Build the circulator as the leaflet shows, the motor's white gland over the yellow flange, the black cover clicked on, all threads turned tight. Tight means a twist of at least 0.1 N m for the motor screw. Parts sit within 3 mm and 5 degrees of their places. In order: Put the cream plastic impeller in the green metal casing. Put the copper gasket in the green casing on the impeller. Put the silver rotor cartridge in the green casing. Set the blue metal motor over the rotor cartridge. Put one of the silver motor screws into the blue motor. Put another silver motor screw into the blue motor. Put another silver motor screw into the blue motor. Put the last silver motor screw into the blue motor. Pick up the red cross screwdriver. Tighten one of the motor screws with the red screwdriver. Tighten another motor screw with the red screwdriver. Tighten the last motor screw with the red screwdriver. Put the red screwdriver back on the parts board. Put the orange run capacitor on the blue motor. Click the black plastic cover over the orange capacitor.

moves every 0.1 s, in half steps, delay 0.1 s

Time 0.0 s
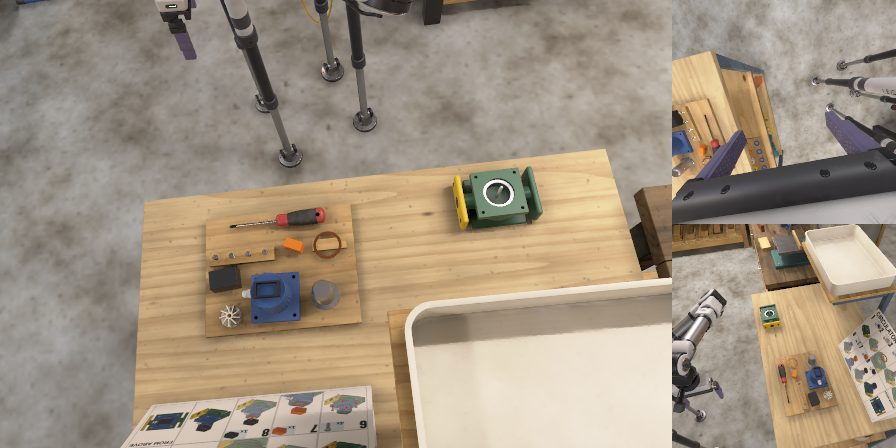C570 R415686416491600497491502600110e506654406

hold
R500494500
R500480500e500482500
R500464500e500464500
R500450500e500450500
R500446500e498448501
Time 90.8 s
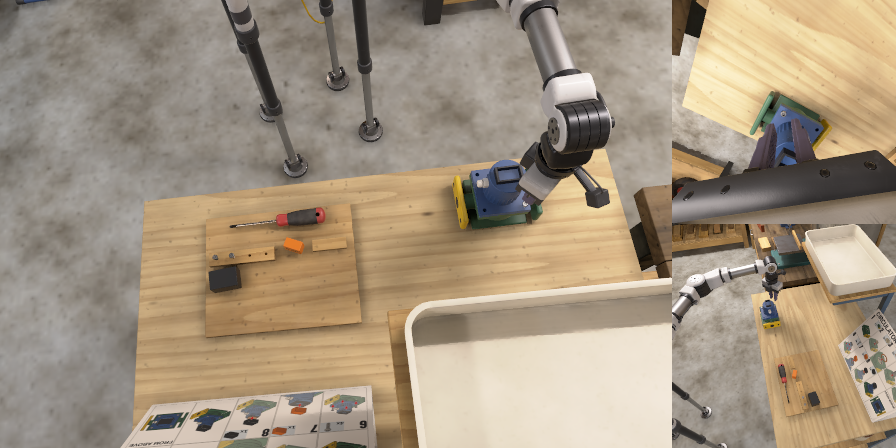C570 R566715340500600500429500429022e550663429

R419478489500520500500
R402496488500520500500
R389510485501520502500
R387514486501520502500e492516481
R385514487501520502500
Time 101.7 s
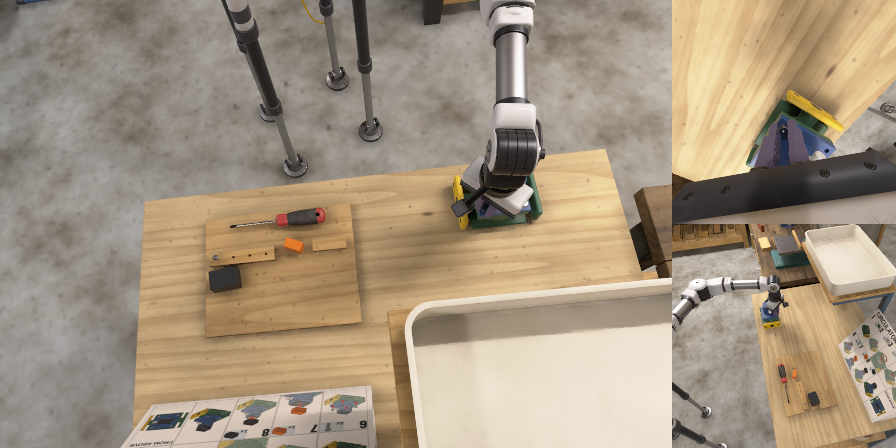C570 R548733339500600500424500565017e550672430

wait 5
R499496498
R499492498
R499482498
R495474497500502500505
R482470495500506500500
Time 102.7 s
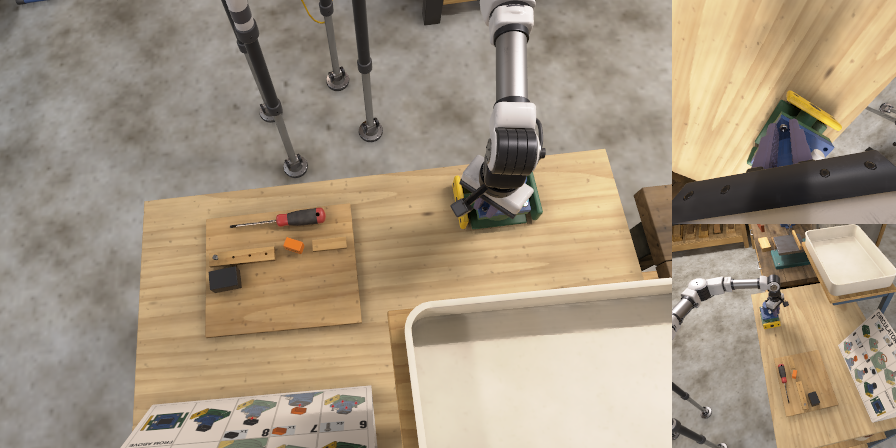C570 R548730339500600500424500565017e550670430

R465470494500512500500
R443474492500520500500
R426480489500528500500
R411486487500534500500
R400488486500538500500
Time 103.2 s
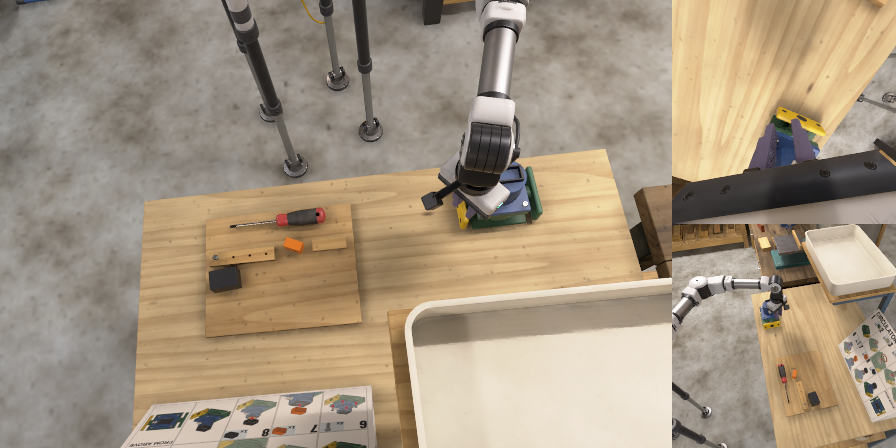C570 R533724337500600500438500579022e548667426

R396488488500538500500
R396488488500538500500
R396492488501538502500
R394496488501540502500
R396500488500540500500e469506453
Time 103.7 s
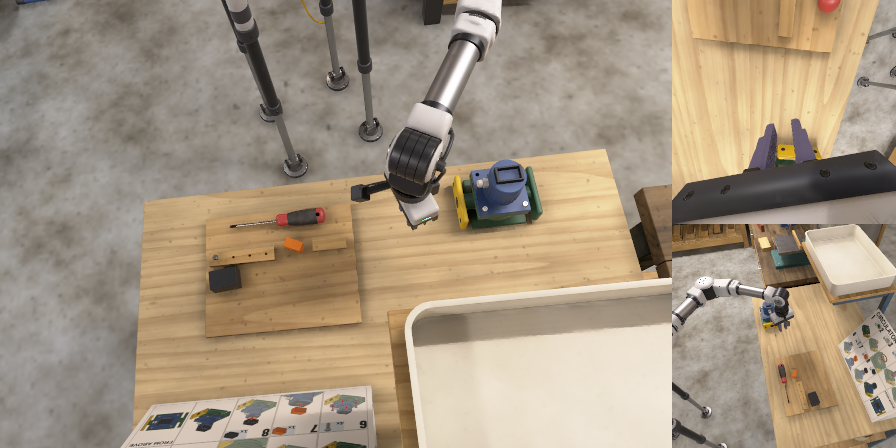C570 R506722334500600500468500595022e543666417

R396502488500540500500e467506452
R395504486500538500500e462504449
R395504486500538500500e457502448
R396504488500538500500
R396504488500538500500
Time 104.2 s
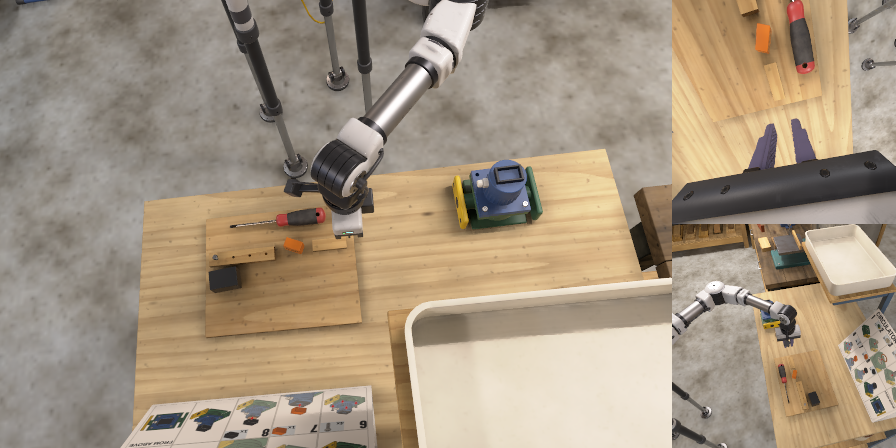C570 R480723331500600500502500600022e533666404

R396504488500540500500
R396506488500540500500
R396508488501538502500
R396510488501538502500
R396514488500538500500
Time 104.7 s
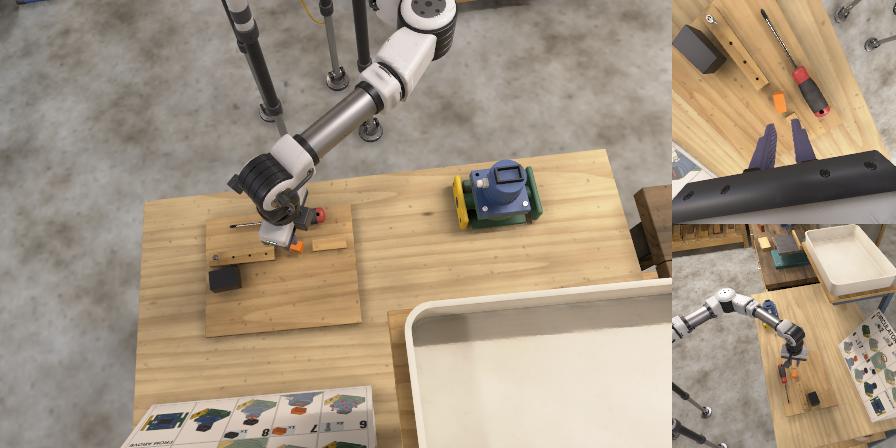C570 R453724328500600500536500593022e518667392

R398518487500538500500
R398520487498538501500
R398520487498540501500
R402520488498538501500
R409522490500534500500
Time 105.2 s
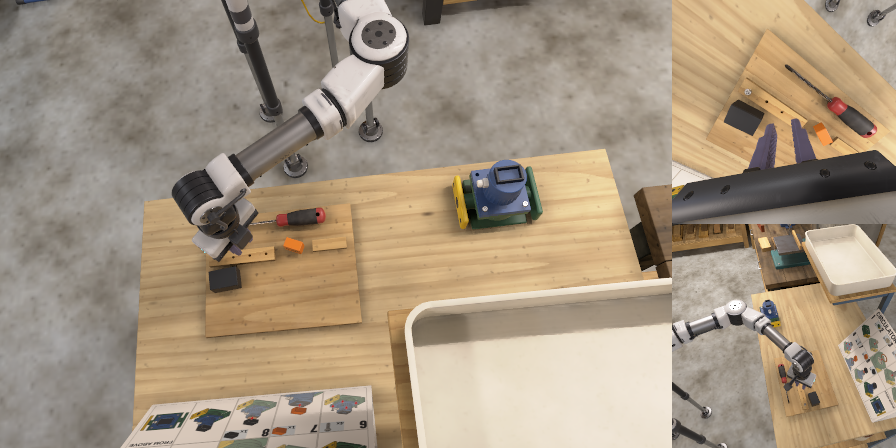C570 R427729325500600500566500575022e498669382

R427526493500528500500
R446526493500520500500
R469522495498512501500
R487514498
R498508499
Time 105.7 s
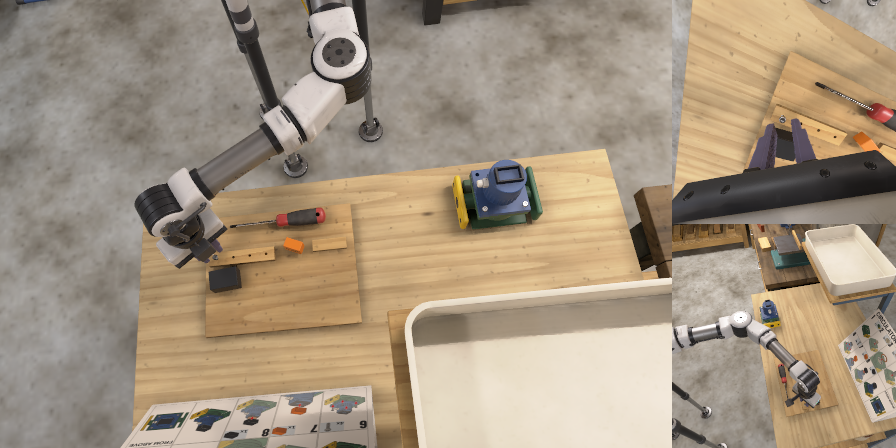C570 R415735323500600500577500564022e487671379

hold
hold
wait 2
R500508500
R500516500
R500526500502500499500
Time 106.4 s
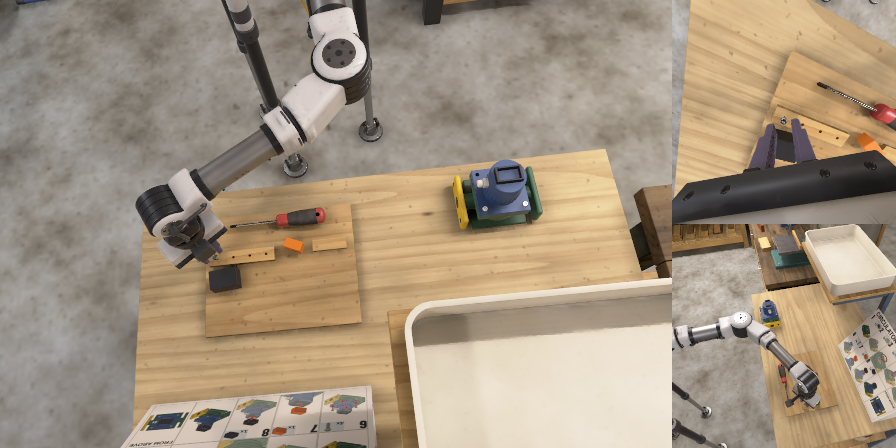C570 R415736323500600500577500564022e487672379

R499528498
R498524499
R498514501
R500506500
hold
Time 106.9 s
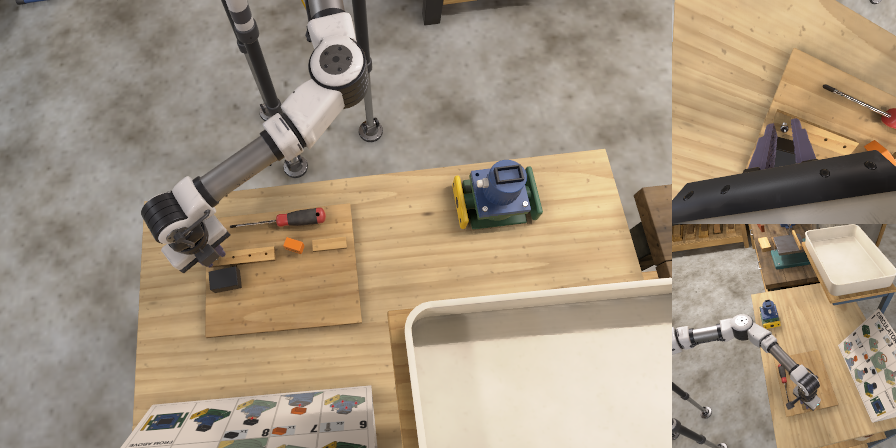C570 R415742323500600501577499564022e486674379

hold
R500500500500500500478
hold
hold
hold
hold
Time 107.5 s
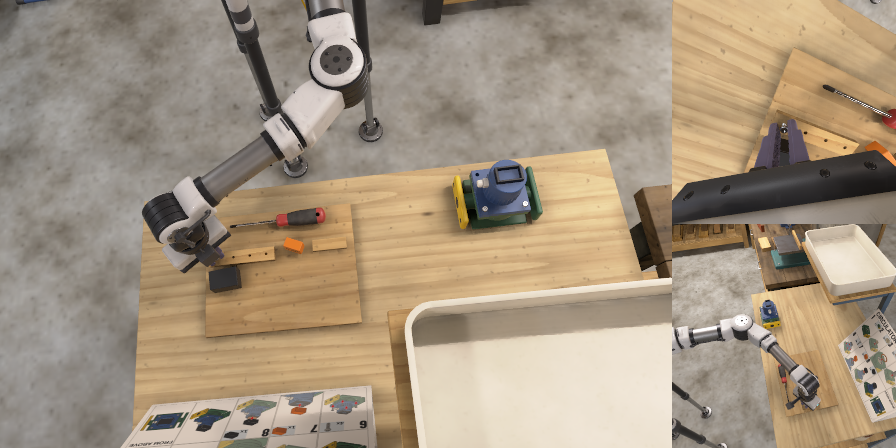C570 R415742323500600501577499564010e486674379

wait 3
R500494500
R502488499
R502478499
R504470501e507496502
R518464505e520492504
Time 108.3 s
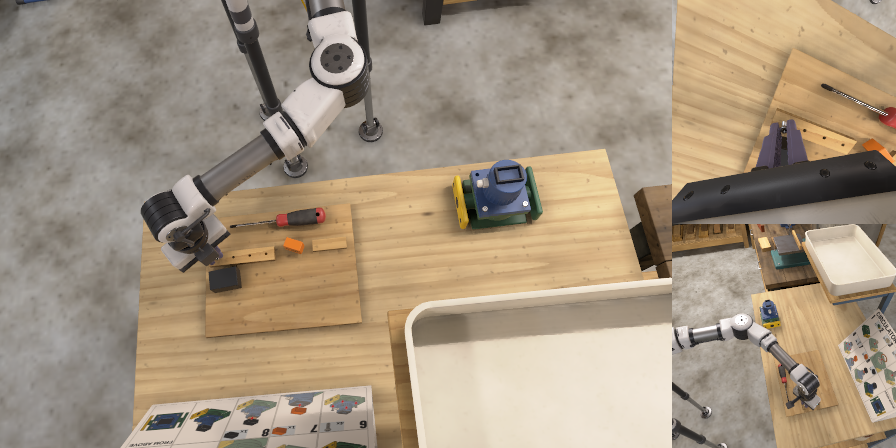C570 R415739323500600500577500564010e486673379

R534462510e535482506
R559464516500498500500e561480515
R578466522500496500500
R596470527
R605474531502496499500
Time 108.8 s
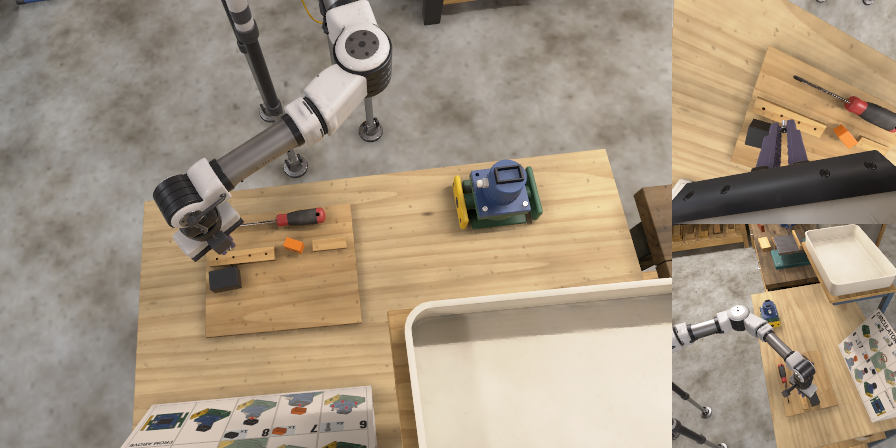C570 R429729327500600500576500565010e503669384

R610474532502496499500
R610474532502496499500
R610478532502496499500
R612482531502494499500
R612486531e575498563
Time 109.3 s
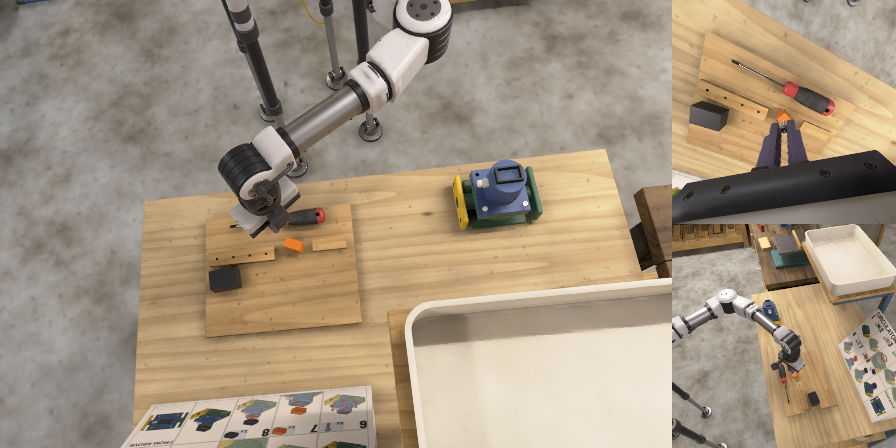C570 R456723334500600500573500568010e525666398

R612488531500496500500e573504568
R612490531500496500500
R612490531500496500500
R612492531502496499500
R612492533502496499500
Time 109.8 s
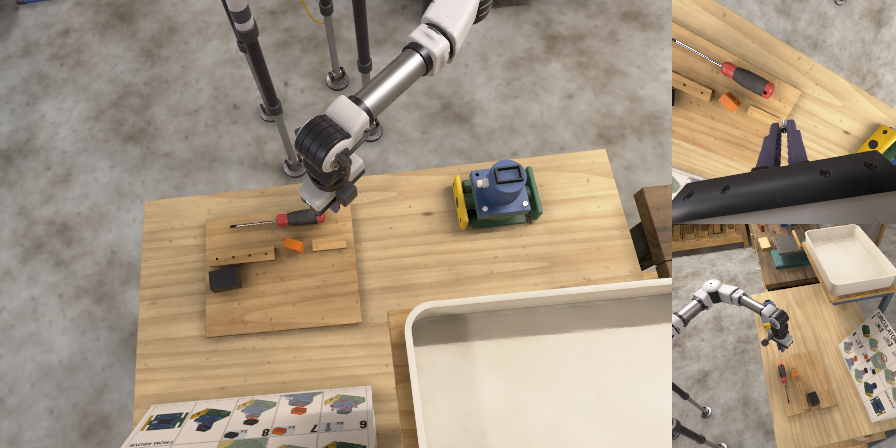C570 R485720342500600500571500571010e542665416

R612492533500494500500
R612494533
R612498531500496500500
R612502531501496498500
R612506531501494498500
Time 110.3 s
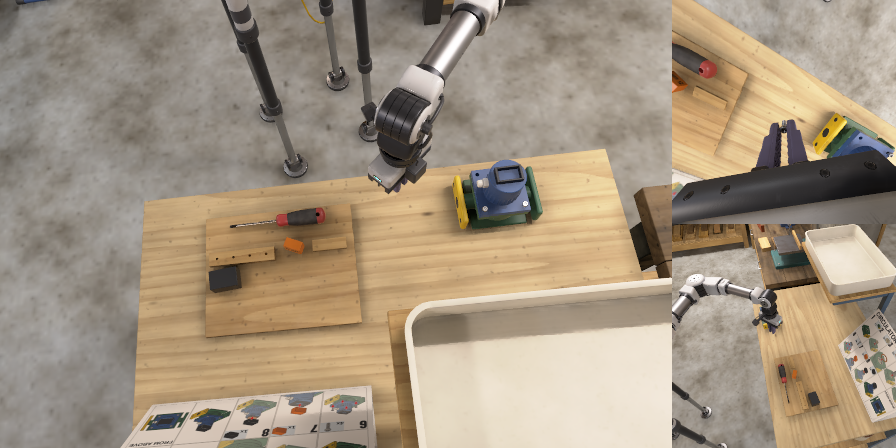C570 R514719350499600500568501573010e552665435

R612508531e522512560
R607510530500496500500e519514555
R600514526500496500500
R581518519
R560520511
